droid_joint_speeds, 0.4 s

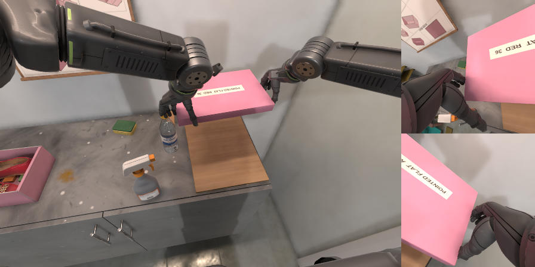R joints 110 63 -116 100 73 -50 47, 583 -312 1087, 0 5 -100, 100 -2 0, 67, tips 8 -1 104, 16 81 104, 3 77 105, -11 77 102, -24 79 90. L joints 119 3 -121 90 98 -75 119, 513 -26 1098, -15 -13 -98, -76 -61 20, 81, tips 12 11 103, 17 -82 106, 4 -90 105, -11 -90 102, -24 -88 86. Torso joints 803. Base. Head -9 49. Camera 131 -16 1470, 64 -10 -76, -16 -99 0

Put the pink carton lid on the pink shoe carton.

[0.04, -0.25, 0.04, 0.30, -0.20, -0.25, 0.62, 0.35, 0.000, 0.000, 0.000, 0.000, 0.000, 0.000, 0.000, 0.000, 0.000, 0.000, 0.000, 0.000, 0.000, 0.000, 0.000, 0.23, 0.46, -0.18, 0.50, -0.11, 0.13, -0.06, 0.00, 0.000, 0.000, 0.000, 0.000, 0.000, 0.000, 0.000, 0.000, 0.000, 0.000, 0.000, 0.000, 0.000, 0.000, 0.000, -0.001, 0.000, 0.000, 0.000, 0.00, 0.00]
